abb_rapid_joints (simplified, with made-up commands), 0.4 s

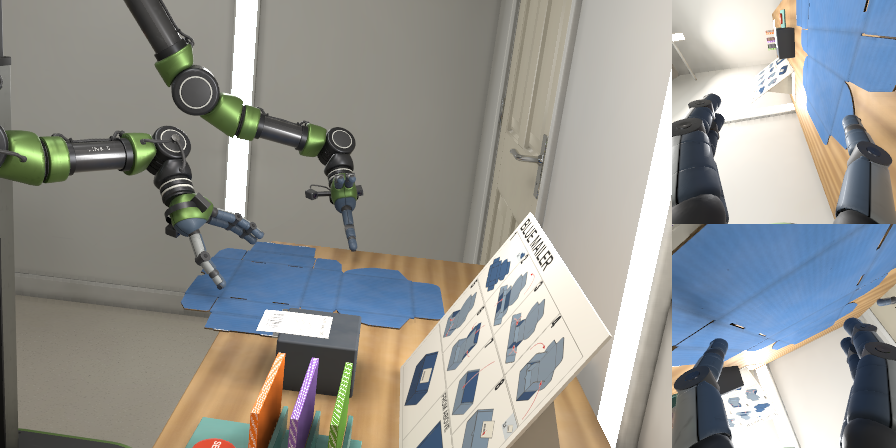R joints -47 -10 101 -44 -95 -8, 452 -39 61, 76 7 -65, 21 91 35, 126, tips 0 -73 145, 12 72 147, -12 72 147. L joints 19 26 52 45 -78 -113, 636 182 111, 21 -97 -12, 18 16 -97, 126, tips 0 76 145, 12 -75 146, -12 -75 146. Torso joints 697. Base. Camera 722 -1307 503, -7 96 -27, 99 10 9
T_ROB_R: MoveAbsJ [-46.8,-10.1,101.0,-43.8,-95.3,-8.3], v10, fine, tool0;
T_ROB_R: g_MoveTo 126.1;
T_ROB_R: Set_thumb [0.0,-73.4,145.2];
T_ROB_R: Set_index [11.5,71.9,146.7];
T_ROB_R: Set_middle [-11.5,71.9,146.7];
T_ROB_L: MoveAbsJ [18.6,25.6,52.1,45.4,-78.2,-112.7], v10, fine, tool0;
T_ROB_L: g_MoveTo 126.1;
T_ROB_L: Set_thumb [0.0,76.2,144.8];
T_ROB_L: Set_index [11.5,-74.8,145.9];
T_ROB_L: Set_middle [-11.5,-74.8,145.9];
Set_torso [697.2];
Set_base [0.0,0.0,0.0];

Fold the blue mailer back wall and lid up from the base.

T_ROB_R: MoveAbsJ [-63.9,-12.0,96.3,-54.8,-98.7,-12.7], v200, fine, tool0;
T_ROB_R: Set_thumb [0.0,-73.4,145.1];
T_ROB_R: Set_index [11.5,72.4,146.5];
T_ROB_R: Set_middle [-11.5,72.4,146.5];
T_ROB_L: MoveAbsJ [19.7,30.7,40.6,53.4,-76.3,-129.1], v150, fine, tool0;
T_ROB_L: Set_thumb [0.0,76.2,145.3];
T_ROB_L: Set_index [11.5,-74.8,146.0];
T_ROB_L: Set_middle [-11.5,-74.8,146.0];
